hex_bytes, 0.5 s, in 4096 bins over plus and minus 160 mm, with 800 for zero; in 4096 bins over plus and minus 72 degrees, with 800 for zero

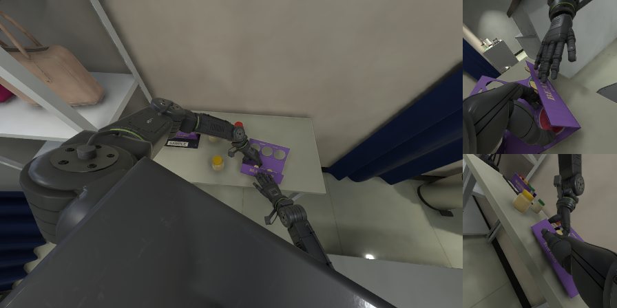R 146 718 204, -8 97 23, -35 -24 90, 25, tips 46 87 62, 22 121 81, 3 129 86, -13 119 85, -34 104 71. L 94 714 332, -6 98 -19, -97 -1 26, 48, tips 13 -9 105, 20 -69 105, 5 -69 105, -8 -34 56, -17 -33 50. Base. Head 30 61. Camera 1490, 0 87 49, 100 0 0

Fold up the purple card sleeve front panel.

8FF6DD7A5800800800AF58008008008008008008008008007ED80F7C08007FB80580980881280E71B7FD96C8077967F180383F8007FD83D7F38018007D87FE8017EF800800800800800
